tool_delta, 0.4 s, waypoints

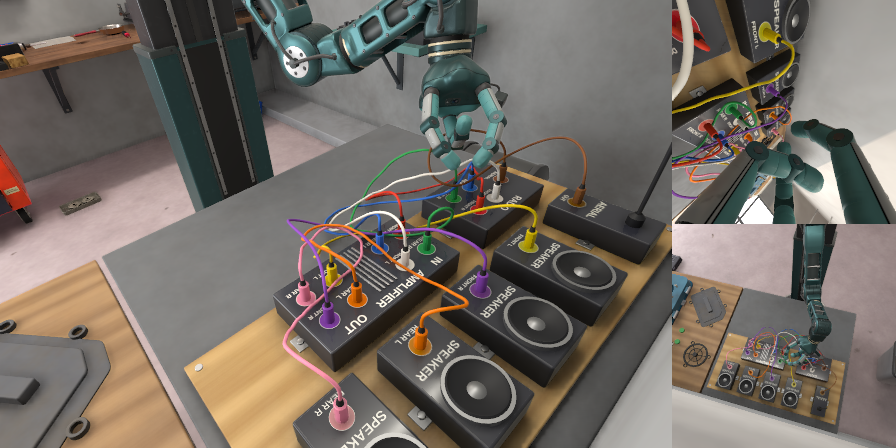R 149 259 451, -1 54 -84, -3 -84 -54, 28, tips 0 30 106, 16 9 153, -16 9 152. Base. Camera 436, -5 61 79, 100 8 0

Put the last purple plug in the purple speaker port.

R452499430464483505499t500500500i500500500m500500500 B500500500
